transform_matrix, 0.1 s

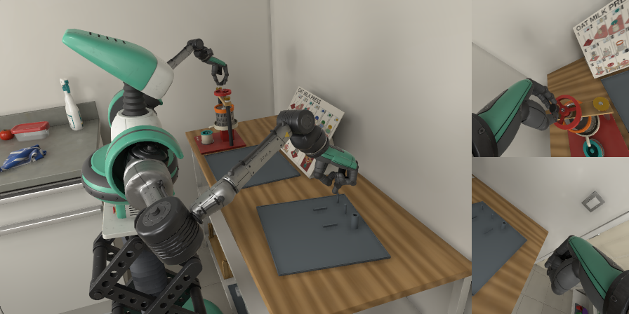R 457 -399 323, -1 -1 -100, 100 -1 -1, 0, tips 21 44 80, 17 48 124, 6 44 74, -10 40 66, -23 39 60. L 450 713 312, 0 0 -100, -96 -29 0, 14, tips 15 -31 124, 24 -61 125, 6 -60 125, -10 -43 56, -22 -42 51. Base. Camera 58 -1098 816, 21 87 -44, 96 -27 -8
right matrix: 0.008 1.000 -0.006 0.457 1.000 -0.008 -0.012 -0.399 -0.012 -0.006 -1.000 0.323; gripper: 0.000; thumb: 0.021 0.044 0.080; index: 0.017 0.048 0.124; middle: 0.006 0.044 0.074; ring: -0.010 0.040 0.066; little: -0.023 0.039 0.060
left matrix: 0.295 -0.956 0.004 0.450 -0.956 -0.295 -0.001 0.713 0.002 -0.003 -1.000 0.312; gripper: 0.014; thumb: 0.015 -0.031 0.124; index: 0.024 -0.061 0.125; middle: 0.006 -0.060 0.125; ring: -0.010 -0.043 0.056; little: -0.022 -0.042 0.051
base: 0.000 0.000 0.000

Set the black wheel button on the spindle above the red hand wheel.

right index: 0.018 0.047 0.125; middle: 0.006 0.043 0.074; ring: -0.010 0.040 0.067; little: -0.022 0.039 0.060
left matrix: 0.295 -0.955 0.004 0.450 -0.955 -0.295 -0.001 0.713 0.002 -0.004 -1.000 0.312; gripper: 0.000; thumb: 0.018 -0.044 0.120; index: 0.022 -0.052 0.123; middle: 0.006 -0.056 0.124; little: -0.021 -0.041 0.051
